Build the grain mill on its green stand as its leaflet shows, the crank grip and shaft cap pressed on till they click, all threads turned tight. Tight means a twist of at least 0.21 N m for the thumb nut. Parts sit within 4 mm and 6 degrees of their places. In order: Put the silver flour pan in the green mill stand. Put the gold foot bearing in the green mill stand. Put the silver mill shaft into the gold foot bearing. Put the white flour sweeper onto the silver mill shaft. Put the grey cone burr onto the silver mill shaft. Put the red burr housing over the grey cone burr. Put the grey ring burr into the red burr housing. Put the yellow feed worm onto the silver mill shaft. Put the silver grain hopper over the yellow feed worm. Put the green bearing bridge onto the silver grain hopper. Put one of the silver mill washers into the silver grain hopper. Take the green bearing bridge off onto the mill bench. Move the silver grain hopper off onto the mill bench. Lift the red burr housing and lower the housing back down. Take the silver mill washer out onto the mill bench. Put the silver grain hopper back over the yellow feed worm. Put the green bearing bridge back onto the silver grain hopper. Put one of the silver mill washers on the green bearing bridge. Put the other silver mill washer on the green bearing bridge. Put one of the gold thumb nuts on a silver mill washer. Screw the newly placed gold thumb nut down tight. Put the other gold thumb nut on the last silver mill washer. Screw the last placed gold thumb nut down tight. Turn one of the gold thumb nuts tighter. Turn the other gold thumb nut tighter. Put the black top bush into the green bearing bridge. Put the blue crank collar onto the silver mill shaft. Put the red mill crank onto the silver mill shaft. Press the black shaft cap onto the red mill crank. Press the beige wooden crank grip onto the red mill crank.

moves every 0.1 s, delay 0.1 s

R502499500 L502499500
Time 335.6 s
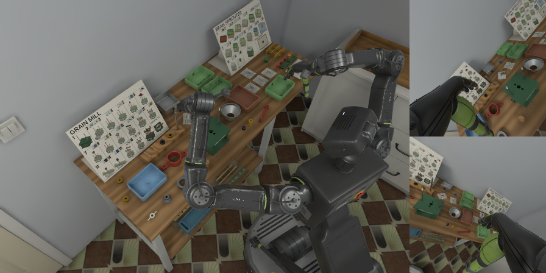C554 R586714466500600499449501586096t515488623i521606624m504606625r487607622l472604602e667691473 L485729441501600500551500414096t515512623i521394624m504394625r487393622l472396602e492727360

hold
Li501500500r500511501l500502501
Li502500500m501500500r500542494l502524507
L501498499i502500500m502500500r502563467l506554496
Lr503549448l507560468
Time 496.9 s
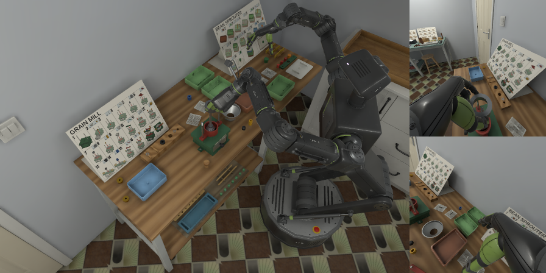C554 R564741557491597476407500537096t515488623i521606624m504606625r487607622l472604602e649734592 L504752477459585534563499578035t515489624i515422625m506455563r490457556l478458551e562715407

L499513499500500499500
L500522499
L500529499
L500531499e494513501
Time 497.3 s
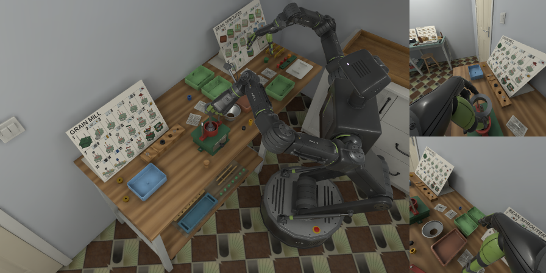C554 R564741557491597476407500537096t515488623i521606624m504606625r487607622l472604602e649734592 L503759477460585534563498578035t515489624i515422625m506455563r490457556l478458551e561718407

L501532499e495512501
L502532498
L502530499
L501526499
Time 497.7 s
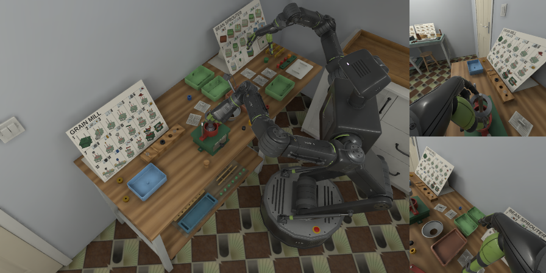C554 R564742557491597476407500537096t515488623i521606624m504606625r487607622l472604602e649734592 L503774477460585534563498578035t515489624i515422625m506455563r490457556l478458551e558724407

L501519499
hold
L501499498
hold
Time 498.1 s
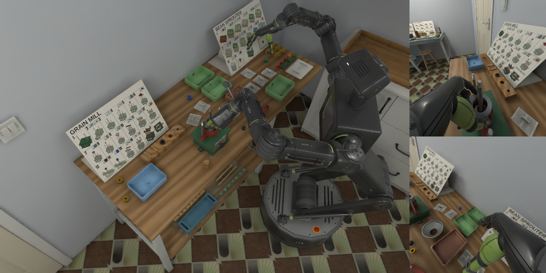C554 R564742557491597476407500537096t515488623i521606624m504606625r487607622l472604602e649734592 L503782477460585534563498578035t515489624i515422625m506455563r490457556l478458551e557729407

hold
hold
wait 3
L500500498
L500502498
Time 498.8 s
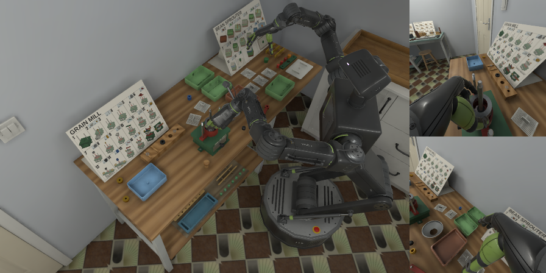C554 R564741557491597476407500537096t515488623i521606624m504606625r487607622l472604602e649734592 L503782477460585534563498578035t515489624i515422625m506455563r490457556l478458551e557729407

L501504498
L501505499
L501505499
L501505499e500501502
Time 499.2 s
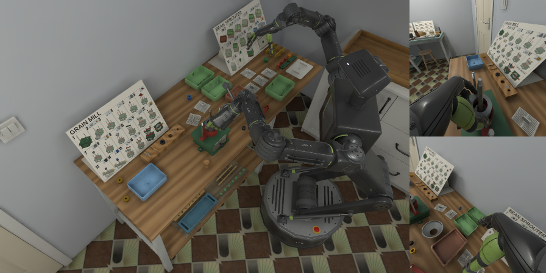C554 R564741557491597476407500537096t515488623i521606624m504606625r487607622l472604602e649734592 L503784477460585534563498578035t515489624i515422625m506455563r490457556l478458551e557730407

L501505499e500501501
L501505499e499503502
L501506498e499503501
L501504498
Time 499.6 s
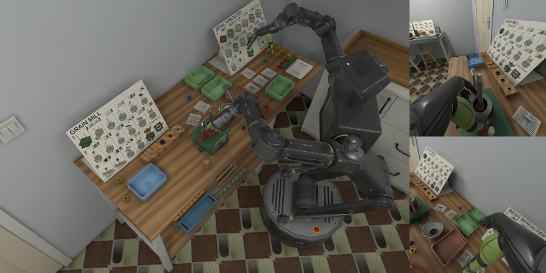C554 R564741557491597476407500537096t515488623i521606624m504606625r487607622l472604602e649734592 L503787477460585534563498578035t515489624i515422625m506455563r490457556l478458551e556731407

L501502499
L501499499
hold
hold
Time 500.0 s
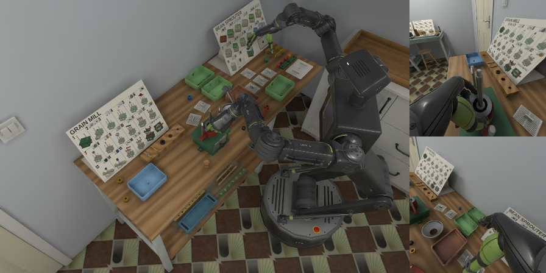C554 R564741557491597476407500537096t515488623i521606624m504606625r487607622l472604602e649734592 L503789477460585534563498578035t515489624i515422625m506455563r490457556l478458551e556732408

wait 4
Lt501489499i501510499
Lt500501500i500501500
Lt500502500i500498500
L501499499t500504500i500496500
Lt500505500i500492500m500501503r500501502l500501501
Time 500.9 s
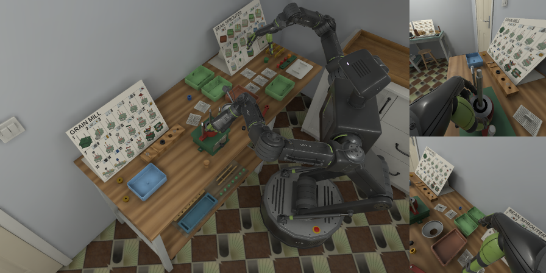C554 R564741557491597476407500537096t515488623i521606624m504606625r487607622l472604602e649734592 L503789477460585534563498578038t514491624i515421625m506455563r490457556l478458551e556732408

Lm500500506r500502506l501502505
Lt501500500m500500506r500501504l500501503
L501499499i500499500m500500506r500503504l501502503
Lm500501505r500502504l501502503
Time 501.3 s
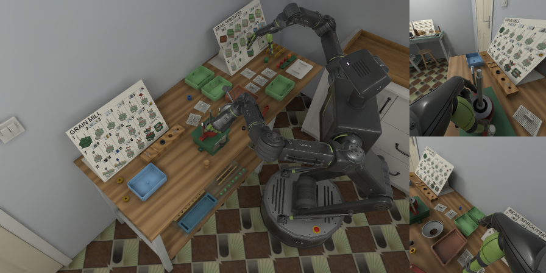C554 R564741557491597476407500537096t515488623i521606624m504606625r487607622l472604602e649734592 L503789477460585534563498578046t515495624i515413625m506456568r490458560l478460555e556732408

Lt500499500r500501505
Lm500500502
Ll500500501
Ll500500501
